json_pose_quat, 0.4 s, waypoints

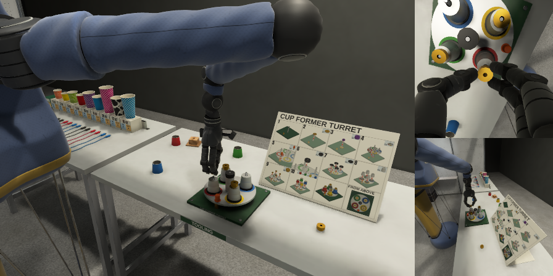R 576 -391 148, 0 -1 -100, -97 -23 0, 17, tips 0 -21 177, 15 19 178, -15 18 178. Base. Camera -248 -944 710, 75 53 -40, 57 -82 -2
{"arm": {"position": [0.576, -0.391, 0.148], "rotation": [0.001, 0.784, -0.621, 0.003], "gripper": 0.017, "thumb": [0.000, -0.021, 0.177], "index": [0.015, 0.019, 0.178], "middle": [-0.015, 0.018, 0.178]}, "base": [0.000, 0.000, 0.000]}

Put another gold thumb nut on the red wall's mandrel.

{"arm": {"position": [0.574, -0.391, 0.138], "gripper": 0.003, "thumb": [0.000, -0.011, 0.173], "index": [0.015, 0.011, 0.176], "middle": [-0.015, 0.011, 0.176]}}
